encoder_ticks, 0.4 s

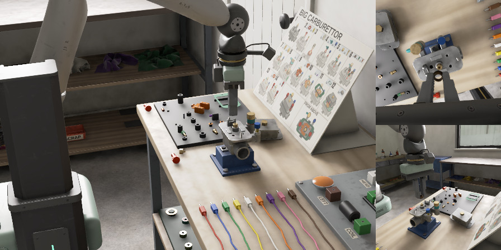R joints 92 15 2 104 -1 61 15, 39 -470 1006, 0 0 -100, -97 25 0, 15. Torso joints 463. Camera -1285 -23 1649, 87 -22 -44, -26 -96 -3
3093,2222,2071,3227,2042,2743,2220,15,463

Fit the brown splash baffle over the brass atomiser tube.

3095,2241,2066,3232,2041,2717,2214,12,463
